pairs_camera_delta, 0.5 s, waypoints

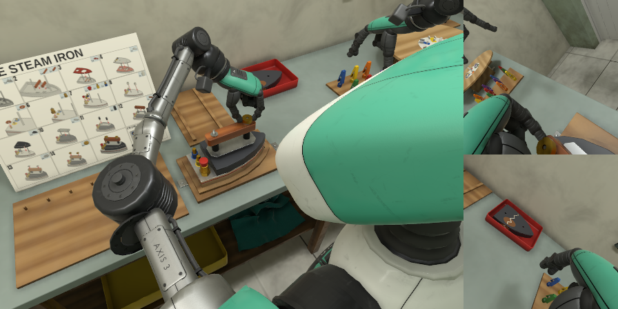R 330 -217 738, 2 66 75, -45 -66 59, 96, tips 15 -12 123, 24 106 124, 6 106 125, -10 40 66, -21 39 59. L 38 -91 758, 7 66 75, -99 12 -1, 10, tips 16 -29 124, 15 -63 125, 6 -45 63, -10 -43 56, -22 -41 51. Base. Camera 655, -2 -67 -75

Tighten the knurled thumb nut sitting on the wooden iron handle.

R: position x=+0 y=+0 z=+0 thumb thumb_x=+1 thumb_y=-1 thumb_z=+0 middle middle_x=+0 middle_y=+0 middle_z=+0 ring ring_x=+0 ring_y=+0 ring_z=+0 little little_x=+0 little_y=+0 little_z=+0 | L: position x=+0 y=+1 z=-1 rotation rx=-0.3 ry=+1.7 rz=+1.8 grip=+5 thumb thumb_x=+0 thumb_y=+3 thumb_z=+0 index index_x=+0 index_y=-4 index_z=+0 middle middle_x=+0 middle_y=+0 middle_z=+0 ring ring_x=+0 ring_y=+1 ring_z=+0 little little_x=+1 little_y=+1 little_z=+1 | base forward=+0 left=+0 turn_left=+0.0
